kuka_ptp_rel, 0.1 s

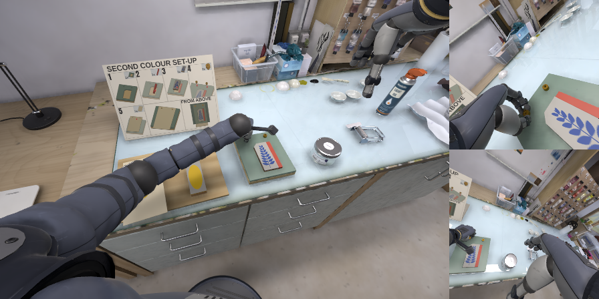R joints 106 41 -73 105 -104 97 -119, 535 -151 423, 0 0 -100, 100 0 0, 96, tips 15 -12 123, 21 106 124, 4 106 125, -13 107 122, -28 104 102. L joints 46 15 -53 78 12 -67 54, 663 70 43, 11 -4 -99, -99 -6 -11, 7, tips 15 -37 123, 24 -60 125, 5 -59 124, -10 -43 56, -22 -42 51. Torso joints 833. Base. Camera 122 19 620, 62 16 -77, 26 -97 0

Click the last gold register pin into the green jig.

L: PTP_REL {A1 -0.07, A2 -0.38, A3 -0.02, A4 -0.03, A5 -1.05, A6 -0.69, A7 1.17}
L: GRIP(0.0)
